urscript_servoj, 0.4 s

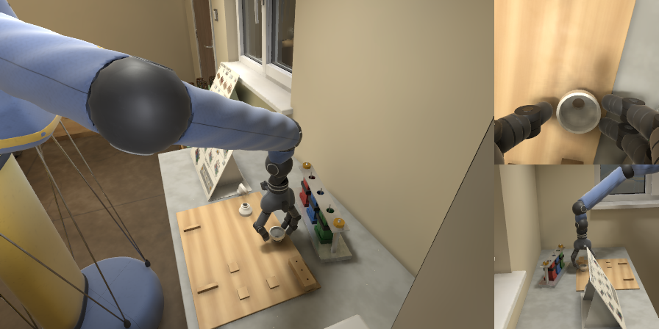R joints 77 51 -107 87 -63 -7 119, 749 -436 791, -1 -1 -100, 99 12 -1, 56, tips 0 -40 176, 15 39 178, -15 38 178. Torso joints 846. Base. Camera 462 -1011 1471, 27 79 -54, 94 -34 -4
servoj([1.3421, 0.8849, -1.8671, 1.5171, -1.1045, -0.1294, 2.0783])
rq_move(161)
set_thumb([0.000, -0.040, 0.176])
set_index([0.015, 0.039, 0.178])
set_middle([-0.015, 0.038, 0.178])
set_torso([0.846])
set_base([0.000, 0.000, 0.0000])

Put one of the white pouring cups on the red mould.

servoj([1.3377, 0.8837, -1.8663, 1.5143, -1.0990, -0.1318, 2.0755])
rq_move(169)
set_thumb([0.000, -0.037, 0.176])
set_index([0.015, 0.035, 0.178])
set_middle([-0.015, 0.034, 0.178])
set_base([0.000, 0.000, -0.0001])
